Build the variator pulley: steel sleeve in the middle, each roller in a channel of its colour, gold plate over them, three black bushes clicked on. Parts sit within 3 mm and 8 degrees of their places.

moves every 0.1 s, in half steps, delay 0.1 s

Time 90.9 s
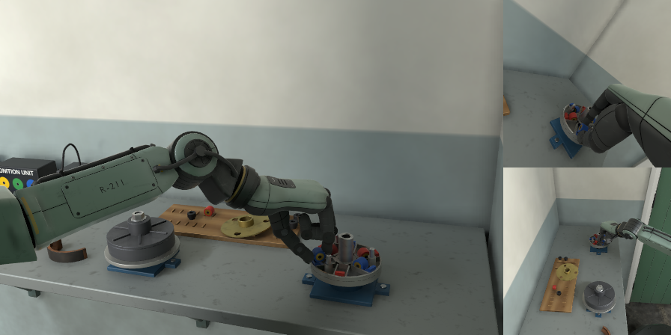C520 R519604437532595506593467515005t520538649i521571651m508554576r487552567e405558373

hold
Rt501505499i501495499
Rt500499500i500499500
Ri500501500
Rt500499500
Rt500499500i500501500
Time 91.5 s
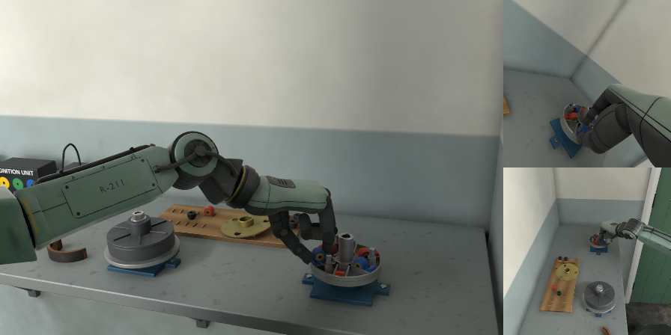C520 R519604438532595506593467515007t519537649i521572651m508554576r487552567e405558373

Rt500499500i500501500
Rt500496500i499504500
Ri499505499
Rt500498500i499504500m500500501r500499501
Rt500501500i500502500m500500502r500498505
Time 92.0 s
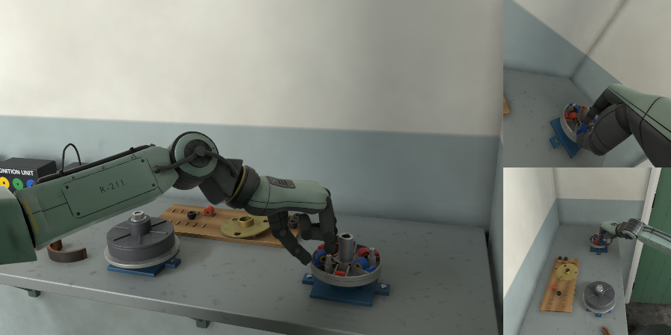C520 R519604437532595506593467515013t519533649i521576650m508554576r487552567e405558373

R498494501m500498508r500497508
R494484500m500499505r500497508
R482476511t500501500m500499509r500499507
R466476534501502502500r500500505
R452482560503508505500m500500506r500500503
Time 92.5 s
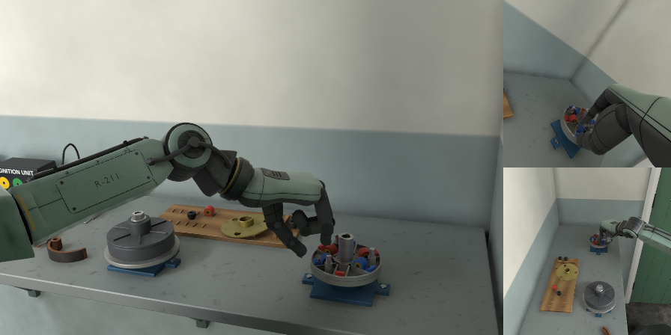C520 R515600441532595506594468514011t519535649i521578651m508552586r487549578e404557372

R444494579504512509500
R439502591505514511500m499500502
R435508600507518513500
R434510602508522514500
R432510605510522516500
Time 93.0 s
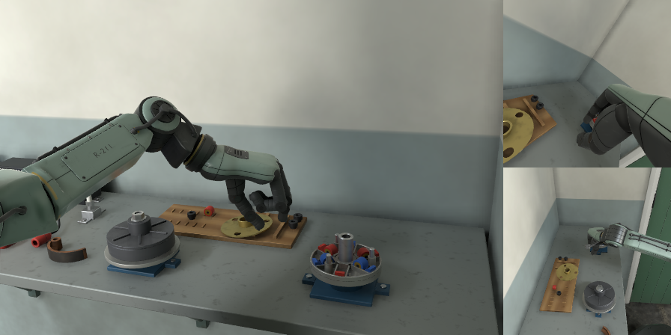C520 R499600463525597507597475499011t519535649i521578651m508552589r487548579e411558378

R432510605513522517500
R432512603513524517500
R432512603512522515500
R434510602510520514500
R438510595509516512500
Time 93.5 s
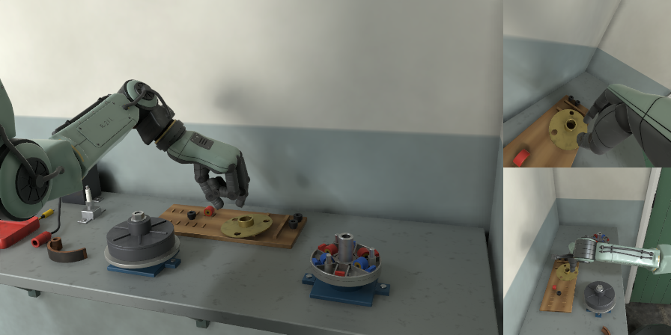C520 R479603491514598514596489476011t519535649i521578651m507552589r487548579e417555401

R446508578508512508500
R458506559505508505500
R473502540503504503500
R485500523503502503500
R494500510
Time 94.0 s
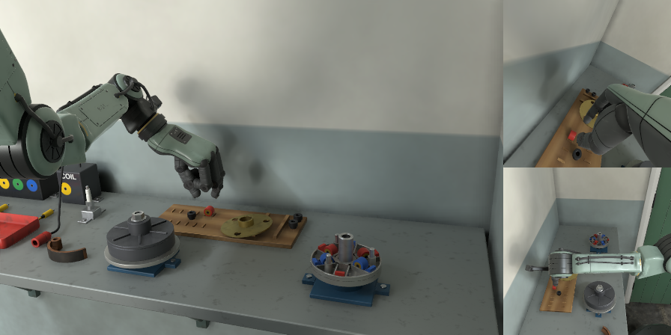C520 R467605509511598518594496466011t519535649i521578651m507552589r487548579e417548419

hold
hold
hold
hold
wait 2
R502510501
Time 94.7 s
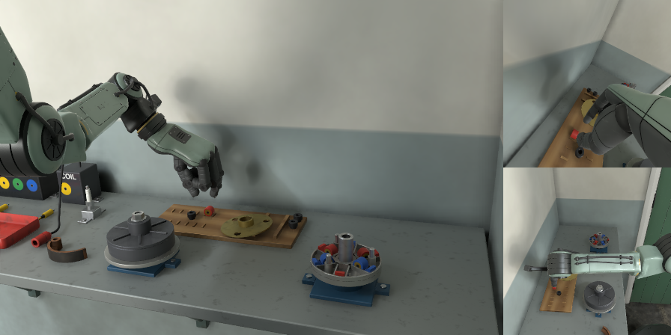C520 R467605509510598519594497466011t519535649i521578651m507552589r487548579e417548420

R503522503
R504536507
R506544509
R506538507
R503526503
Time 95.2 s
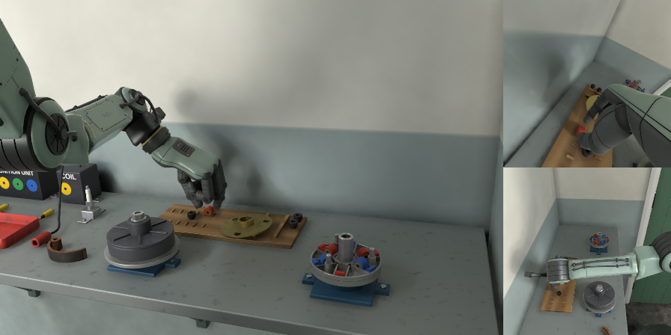C520 R468614511510598518594497466011t519535649i521578651m507552589r487548579e418547423

R501512502
hold
hold
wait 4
Rt500504500i500494500
Rt500505500i501493500
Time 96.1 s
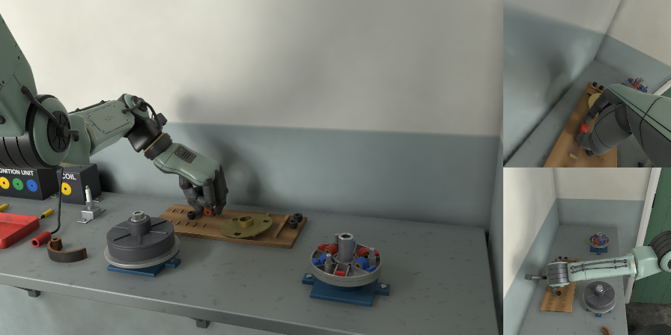C520 R468616511510598519594497466011t519535649i521578651m507552589r487548579e418546424

Rt500505500i501493500
Rt500502500i500497499
Rt500504499i500494498
Rt501508498i501490497m501500497r500501497
Rt501511496i502488496m501500496r500500496
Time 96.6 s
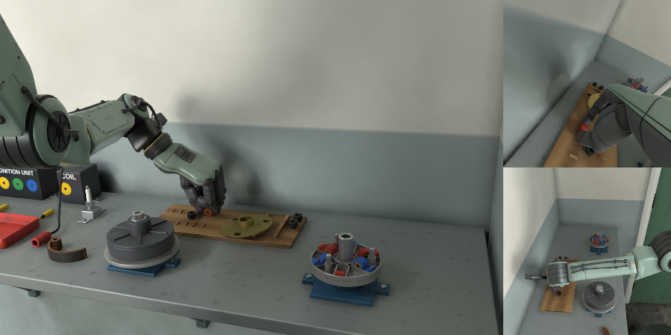C520 R468616511510598519594497466005t519538649i521573651m507552589r487548579e418546424

hold
R499494498t501511497i502488497m500500496r500500497
R497480497m500500496r500500497
R507470480500496500500t501512497m500500496r500500497
R525466454499488498500m500500496r500501497
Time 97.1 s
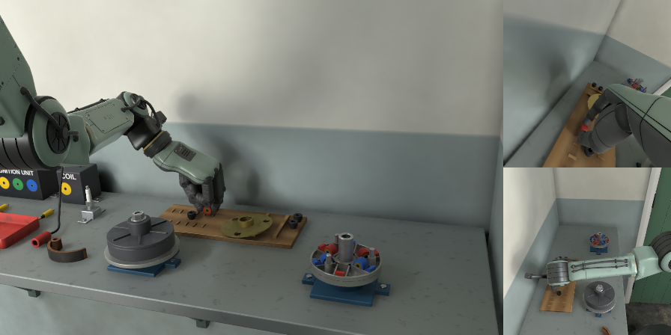C520 R468613511510598519594497467004t519538649i521571651m508553583r487549574e418548421

R540468432499480496500m500500496r500501497
R551472420498470494500
R557478417498462492500t502512497m500500497r500501497
R557484417500458492500
R555488419499456490500m500501498r500501498
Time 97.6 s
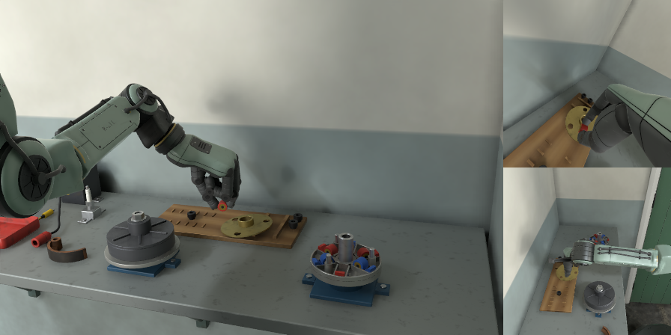C520 R481605491509598520599492493004t519538649i521571651m508553578r487550569e416556393

R552488424501458489500
R543490437502464491500
R534492450502468493500
R531494454502470493500
R531494454502470493500
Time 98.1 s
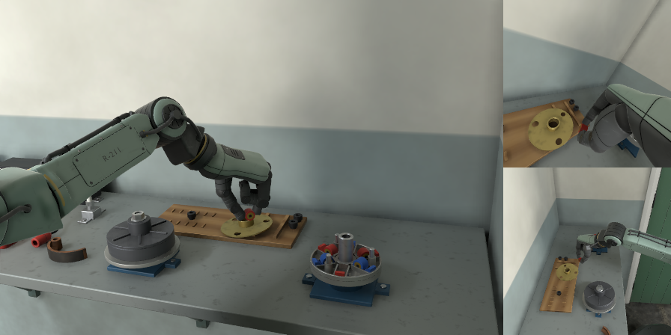C520 R493602474507597524594485530005t519539649i521571651m508554576r487551568e410558377

R531492454502472493500
R531492454502472493500
R531494454502472493500
R530494457503474495500
R530494457501474496500
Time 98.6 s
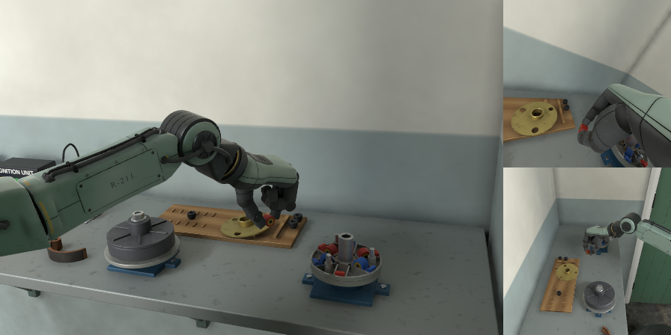C520 R502600461506596529582479553005t519539649i521571651m508554576r487551568e407558375

R531492454501472496500
R534492450503470495500
R540492446505468495500
R540492446505468497500
R546492440503466497500
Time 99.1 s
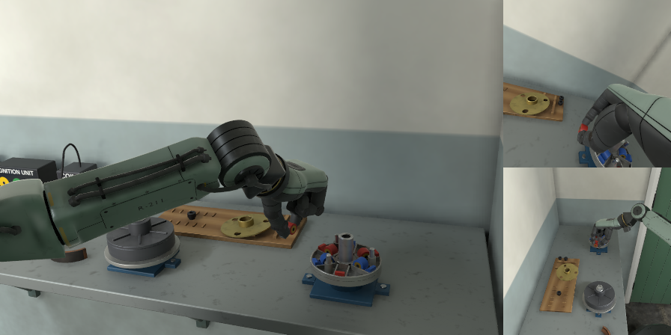C520 R511598449502594533565474571005t519539649i521571651m508554576r487551568e413558378

R557494425503462497500
R563498417505462497500
R557514427505470497500
R544530449502480499500
R522532480498490501500
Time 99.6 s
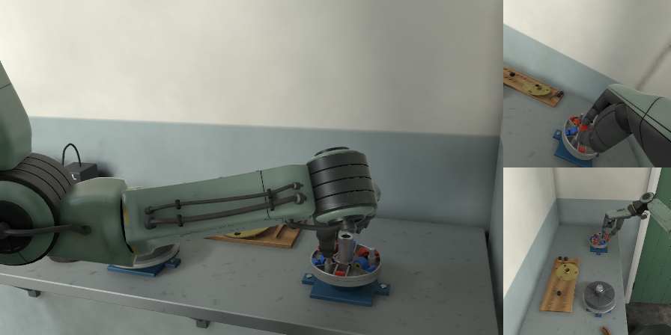C520 R527599429494592538536467587005t519539649i521571651m508554576r487551568e440553377

R502524501
R496516507t503512497m500500499r500501499
R497508505
R501502502500500500500
hold
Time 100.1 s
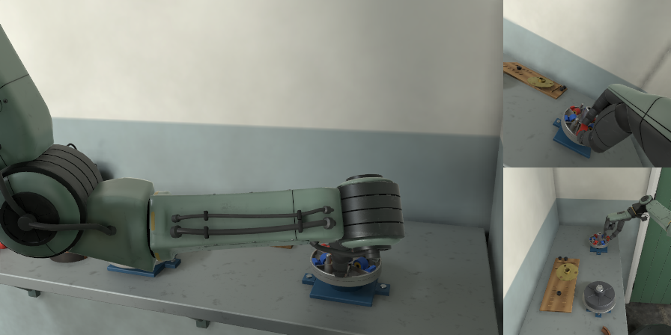C520 R528604428492593537534468588005t520539649i521571651m508554576r487552567e442553377

R500500500
hold
hold
hold
hold
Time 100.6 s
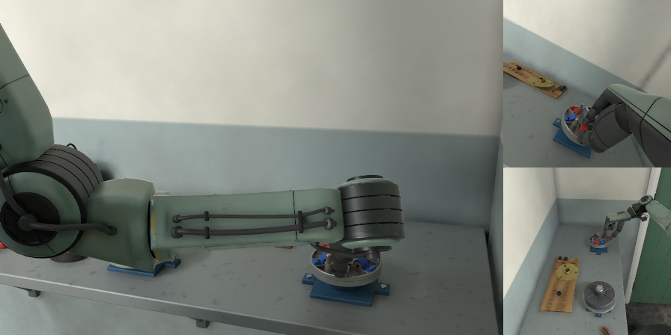C520 R528604428492593537534467588005t520539649i521571651m508554576r487552567e442553377

Rt501508498i501492498
Rt500502499i500498499
Rt500499500i500501500
hold
Rt500499500i500501500
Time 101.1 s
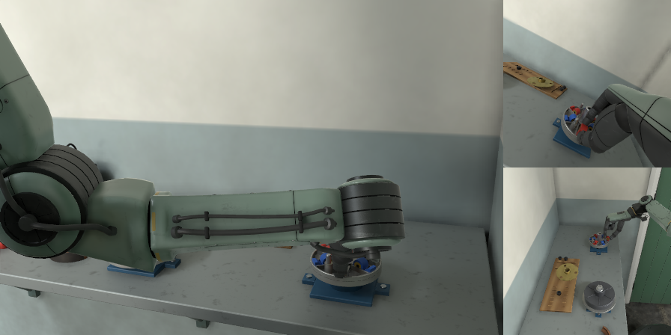C520 R528604428492593537534467588007t520537649i521572651m508554576r487552567e442553377

Ri500501500
Rt500497500i499503500
R500500500t500496500i499506499m500500502r500498504
Rt500497500i499504499m500499509r500497507
Rt500499500m500500507r500498509
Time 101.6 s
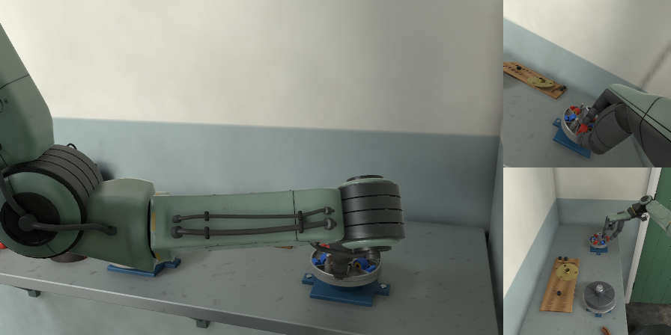C520 R528604428492593537534467588011t520534649i521575651m508554576r487551568e442553377

R499496498t500502500m500500504r500499507
R500486494m499498505r500500505
R499472496m499498505r500499503
R485454512498504499500i500499500r500500502
R468446537495510497500m500501503
